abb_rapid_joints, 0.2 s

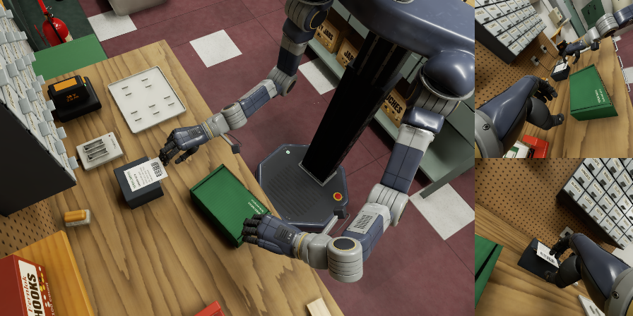R joints 9 9 -17 94 -43 -33 45, 613 -216 970, 65 -17 -74, 72 -19 67, 36, tips 15 21 124, 23 72 125, 6 72 125, -10 40 66, -21 39 60. L joints 24 57 -22 65 73 -94 -58, 596 144 1076, 10 -29 -95, -28 91 -31, 39, tips 15 -20 124, 21 -74 126, 4 -75 126, -12 -75 122, -27 -77 109. Torso joints 641. Base. Camera 827 245 1899, -35 -32 -88, -73 68 5
T_ROB_R: MoveAbsJ [8.8,9.0,-17.3,94.5,-42.7,-33.3,44.9], vmax, fine, tool0;
T_ROB_R: g_MoveTo 36.0;
T_ROB_R: Set_thumb [14.9,21.3,124.1];
T_ROB_R: Set_index [23.5,72.4,125.2];
T_ROB_R: Set_middle [6.2,72.3,124.9];
T_ROB_R: Set_ring [-9.6,40.1,66.3];
T_ROB_R: Set_little [-21.4,39.2,59.6];
T_ROB_L: MoveAbsJ [23.7,57.0,-22.1,64.7,72.8,-93.6,-58.4], vmax, fine, tool0;
T_ROB_L: g_MoveTo 39.4;
T_ROB_L: Set_thumb [15.2,-19.9,124.5];
T_ROB_L: Set_index [21.0,-73.9,125.7];
T_ROB_L: Set_middle [4.1,-74.7,125.6];
T_ROB_L: Set_ring [-12.4,-74.8,121.6];
T_ROB_L: Set_little [-27.4,-77.5,109.5];
Set_torso [640.8];
Set_base [0.0,0.0,0.0];

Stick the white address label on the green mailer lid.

T_ROB_R: MoveAbsJ [9.0,11.7,-16.7,90.0,-43.2,-31.4,46.5], vmax, fine, tool0;
T_ROB_R: g_MoveTo 35.6;
T_ROB_R: Set_thumb [14.9,21.7,124.3];
T_ROB_R: Set_index [23.4,72.5,125.2];
T_ROB_R: Set_middle [6.1,71.8,125.0];
T_ROB_R: Set_ring [-9.7,40.2,65.9];
T_ROB_R: Set_little [-20.6,39.5,59.2];
T_ROB_L: MoveAbsJ [23.8,57.0,-22.1,64.8,72.8,-93.6,-58.4], vmax, fine, tool0;
T_ROB_L: g_MoveTo 39.8;
T_ROB_L: Set_thumb [15.4,-19.6,124.5];
T_ROB_L: Set_index [21.0,-74.0,125.7];
T_ROB_L: Set_middle [4.1,-74.9,125.7];
T_ROB_L: Set_ring [-12.5,-75.1,121.6];
T_ROB_L: Set_little [-27.5,-77.3,109.5];
